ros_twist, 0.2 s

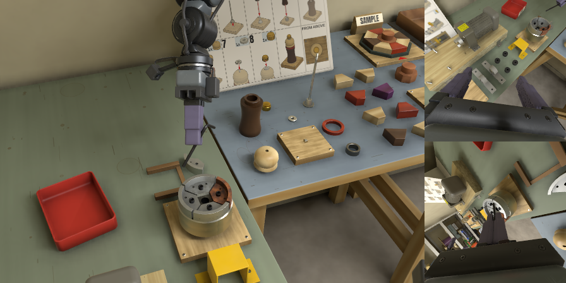R 482 -345 160, 46 49 -74, -64 -40 -66, 4. L 611 88 214, 25 -65 -72, -96 -25 -11, 94. Base. Camera 877 140 705, -50 -55 -66, -74 67 0

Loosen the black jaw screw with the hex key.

right_twist: {linear: {x: 0.005, y: 0.071, z: 0.030}, angular: {x: 0.47, y: 0.78, z: -1.47}}
right_gripper: {position: 0.000}
left_twist: {linear: {x: 0.000, y: 0.000, z: 0.000}, angular: {x: 0.00, y: 0.00, z: 0.00}}
left_gripper: {position: 0.094}
cmd_vel: {linear: {x: 0.000, y: 0.000}, angular: {z: 0.00}}
